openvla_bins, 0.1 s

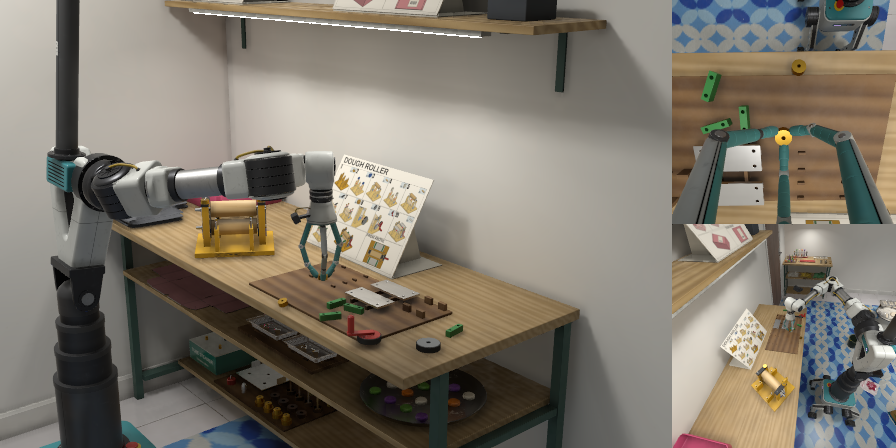R -36 132 2262, 1 96 30, -13 -29 95, 20, tips 0 -16 198, 14 8 199, -15 9 199. Base. Camera 1663, -1 -96 -29

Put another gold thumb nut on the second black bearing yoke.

115 119 142 128 104 121 8 128 128 128 128 128 128 128 128 128 128 128 128
